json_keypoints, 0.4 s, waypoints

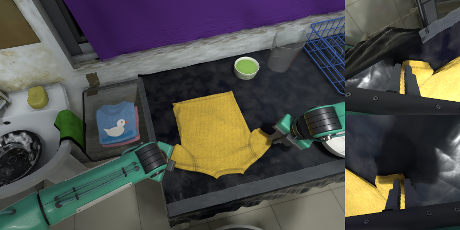R 470 -189 780, 27 20 -94, -77 -53 -34, 8. L 491 199 779, 26 -20 -94, 75 -57 33, 8. Base. Camera 205 209 1536, 52 -9 -85, -25 -97 -6
{"right": {"points": [437.0, -212.8, 893.1, 480.9, -181.5, 785.0, 459.0, -196.5, 775.4]}, "left": {"points": [458.9, 223.5, 892.3, 501.3, 191.0, 783.9, 479.9, 207.1, 774.4]}, "base": [0.0, 0.0, 0.000]}

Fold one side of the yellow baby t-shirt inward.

{"right": {"points": [436.6, -213.1, 894.4, 487.4, -176.9, 789.3, 451.4, -201.7, 773.6]}, "left": {"points": [457.4, 223.4, 893.8, 507.4, 185.9, 788.7, 472.7, 212.3, 773.0]}, "base": [0.1, 0.0, 0.000]}
